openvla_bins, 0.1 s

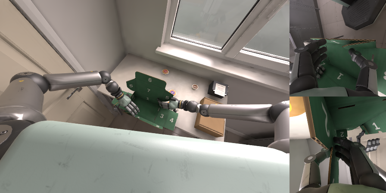R 111 35 744, -85 -13 51, -42 75 -51, 0, tips 0 -18 142, 23 -3 144, 0 -3 143, -23 -3 143. L -86 111 711, 50 73 46, -58 -11 81, 59, tips 0 39 145, 23 -38 146, 0 -37 146, -23 -38 147. Base. Head 7 61. Camera 755, 0 -48 -88

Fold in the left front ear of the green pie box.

128 128 128 128 128 128 0 128 128 128 128 128 128 128 128 128 128 128 128 128 128 128 128 128 128 117 128 128 128 128 128 128 128 128 128 128 128 128 128 128 128 128 128
